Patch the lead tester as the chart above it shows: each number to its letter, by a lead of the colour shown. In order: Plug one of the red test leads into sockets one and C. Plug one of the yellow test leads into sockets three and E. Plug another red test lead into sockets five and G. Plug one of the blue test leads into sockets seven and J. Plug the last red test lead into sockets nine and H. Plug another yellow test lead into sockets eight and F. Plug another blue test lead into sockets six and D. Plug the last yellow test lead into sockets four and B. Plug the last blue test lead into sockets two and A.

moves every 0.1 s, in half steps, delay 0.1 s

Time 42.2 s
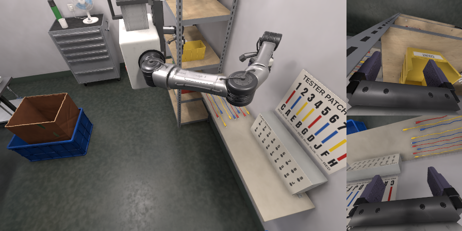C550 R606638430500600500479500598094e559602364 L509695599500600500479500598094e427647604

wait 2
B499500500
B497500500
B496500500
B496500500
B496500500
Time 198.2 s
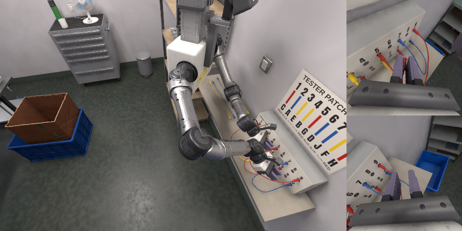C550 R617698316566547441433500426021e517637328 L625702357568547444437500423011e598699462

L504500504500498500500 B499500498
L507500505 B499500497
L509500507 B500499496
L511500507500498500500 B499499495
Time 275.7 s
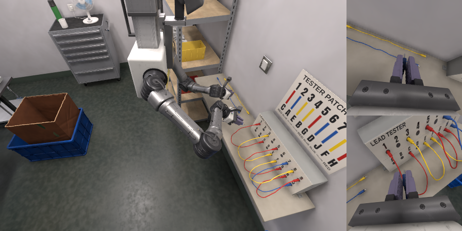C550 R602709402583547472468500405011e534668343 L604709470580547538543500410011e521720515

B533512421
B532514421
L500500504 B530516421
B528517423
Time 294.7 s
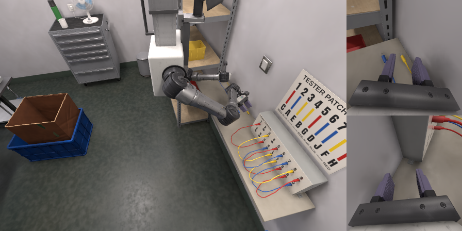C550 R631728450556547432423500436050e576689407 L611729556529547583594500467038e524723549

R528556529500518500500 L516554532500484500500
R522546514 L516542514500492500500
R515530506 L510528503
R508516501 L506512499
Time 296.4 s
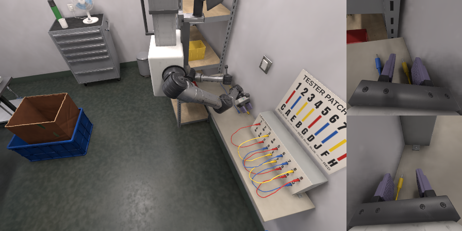C550 R638742457546547424414500448050e572691430 L615742565515547587598500483038e529722547

R500524500 L500524502
R498518500 L500520500
R500512502 L500514498
R500506500
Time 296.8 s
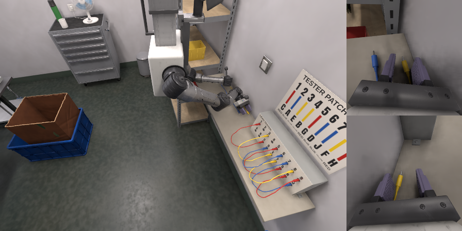C550 R638747457545547424414500449050e570691435 L616747566514547587599500484038e530722546

R500504500
hold
hold
R500504500502500500460
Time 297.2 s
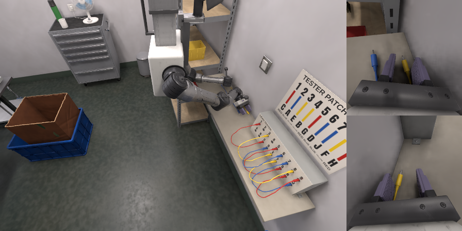C550 R638747457545546424414500449050e569691436 L616747566514547587599500484038e530722545

R500504500502500500460
R500504500502500500460
R500504500502500500460
R502504498502500500464
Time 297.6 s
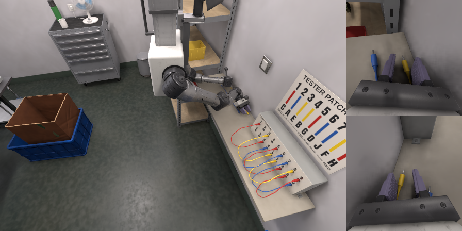C550 R638747457545546424414500449031e569691436 L616747566514547587599500484038e530722545

R502504498
R502504498500498500500
hold
hold
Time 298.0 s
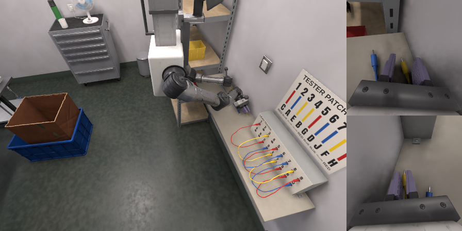C550 R638747457545547424414500449011e569691436 L616747566514547587599500484038e530722545

hold
R500502500
R500500502
R498498504
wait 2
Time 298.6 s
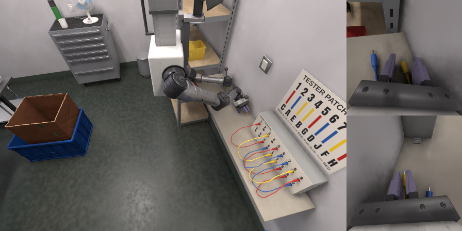C550 R638747458545547424414500449011e569692436 L616747566514547587599500484038e530722545

hold
hold
L500504500500500500462
hold
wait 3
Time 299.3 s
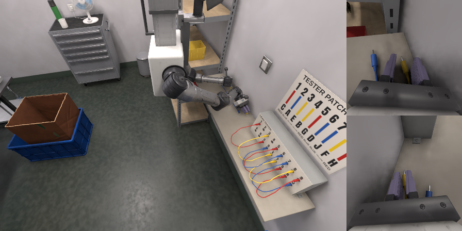C550 R638747458545547424414500449011e569691436 L616747565514547587599500484031e530722545

hold
hold
hold
R500498498 L500502500
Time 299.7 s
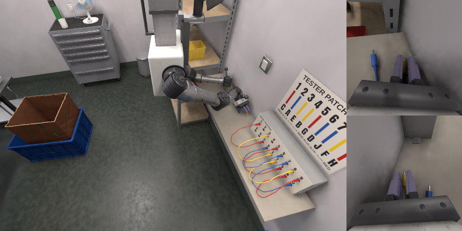C550 R638747458545547424414500449011e569691436 L616747565514547587599500484011e530722545

R498490498 L496492500
R496476498 L494476499
R494452497500494500500 L495450493500506500500
R493430495500488500500 L500430480500514500500
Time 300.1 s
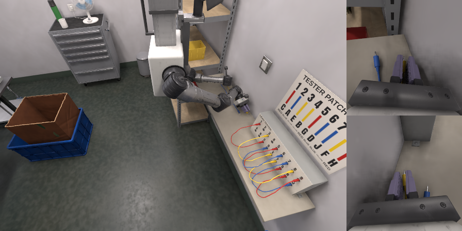C550 R637743458546547425415500448011e570691433 L615743565515547587599500483011e530722546

R492422481500482500500e532478410 L503420457500524500500
R488422469500474500500 L505418435500530500500
R487436455498468500500 L506434413500534500500
R486452447498466500500 L506452397500536500500
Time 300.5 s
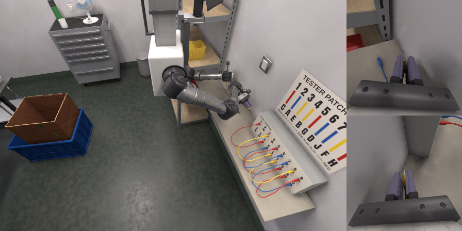C550 R635726453558547434425500434011e577688413 L616726554531548582593500464011e528722548

R486466445500464500500 L505464389502538498500
R484472447500462500500 L507470388502538498500
R480474450500462500500 L505472387500538500500
R476474452500462500500 L501472387500536500500
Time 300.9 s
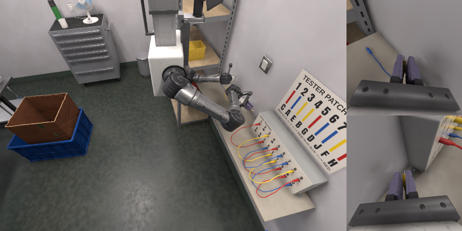C550 R631719442574547452446500416011e577682389 L617719530554547570580500439011e529723543

R472472451500464500500 L497474388500534500500
R468474449500466500500 L493474388500530500500
R464476448500470500500 L489474390500526500500
R464476448500476500500 L485476401498522500500
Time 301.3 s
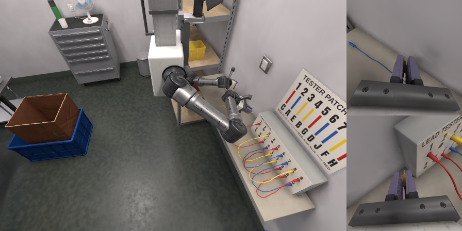C550 R624713431584547474470500405011e572675367 L616713505569547555563500422011e531723535

R471482459500484500500 L486482427498516500500
R483488474500492500500 L491488455500510500500
R493494489 L496494480
hold
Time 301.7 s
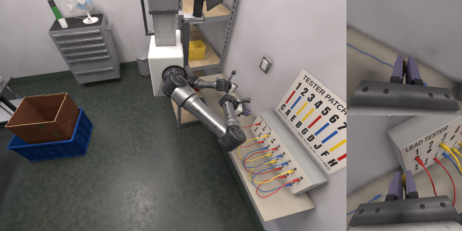C550 R619709423586547482480500402011e565670353 L613709491574547547554500416011e533723527

hold
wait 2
B500500499
B500500492
B500500479
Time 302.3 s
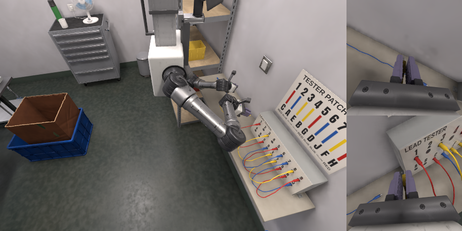C550 R619709423586547482480500402011e564670353 L613709490574547547554500416011e533723527

B500500464
B499500451
B499500440
B499499433
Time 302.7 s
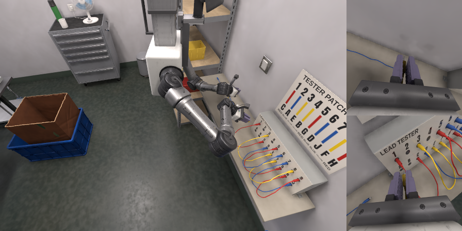C550 R612709407584547472468500405011e552670346 L615709475580547538543500410011e539723522

B499499429
R500500498 B499500429
B499500432
L500500502 B499499439
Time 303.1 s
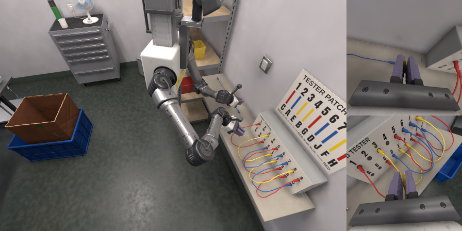C550 R596709382576547455448500414011e524670335 L613709447586547520523500403011e548723509

B499499448
B499500460
B500500474
B500500488
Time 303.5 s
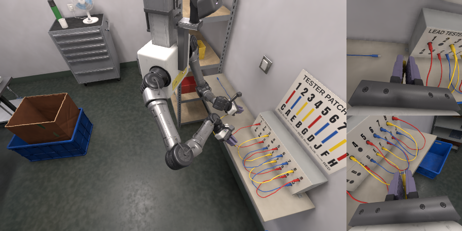C550 R581709367568547444437500423011e502670330 L608709429588547508509500400011e554723499

R502500500498500500500
hold
R500500500
hold
